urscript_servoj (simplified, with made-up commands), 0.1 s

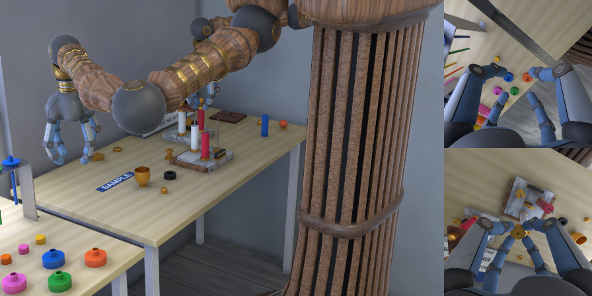R joints 44 79 -97 114 77 -89 -3, 598 -140 213, 0 -1 -100, 27 96 -1, 31, tips 0 -25 178, 26 0 178, 0 26 178, -25 0 178. L joints 100 78 -91 123 79 -96 112, 446 561 268, 0 0 -100, 0 -100 0, 69, tips 0 45 179, 44 0 179, 0 -44 179, -44 0 179. Torso joints 384. Base. Camera -778 1442 874, 58 -72 -37, -77 -63 2
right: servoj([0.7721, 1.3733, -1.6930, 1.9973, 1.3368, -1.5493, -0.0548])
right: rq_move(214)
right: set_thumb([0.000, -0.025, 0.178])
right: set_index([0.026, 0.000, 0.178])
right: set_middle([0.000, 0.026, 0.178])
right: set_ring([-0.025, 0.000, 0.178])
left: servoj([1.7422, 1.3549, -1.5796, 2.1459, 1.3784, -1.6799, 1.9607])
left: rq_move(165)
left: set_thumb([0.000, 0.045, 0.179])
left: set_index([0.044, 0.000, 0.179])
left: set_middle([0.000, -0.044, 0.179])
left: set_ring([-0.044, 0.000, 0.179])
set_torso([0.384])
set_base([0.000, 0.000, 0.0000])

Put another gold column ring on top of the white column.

right: servoj([0.7141, 1.3568, -1.6951, 1.9597, 1.3180, -1.5390, -0.0410])
right: rq_move(233)
right: set_thumb([0.000, -0.019, 0.175])
right: set_index([0.017, 0.000, 0.173])
right: set_middle([0.000, 0.017, 0.174])
right: set_ring([-0.016, 0.000, 0.174])
left: servoj([1.7432, 1.3539, -1.5805, 2.1479, 1.3774, -1.6792, 1.9617])
left: rq_move(164)
left: set_index([0.045, 0.000, 0.179])
left: set_middle([0.000, -0.045, 0.179])
set_torso([0.385])
set_base([0.000, 0.000, -0.0004])
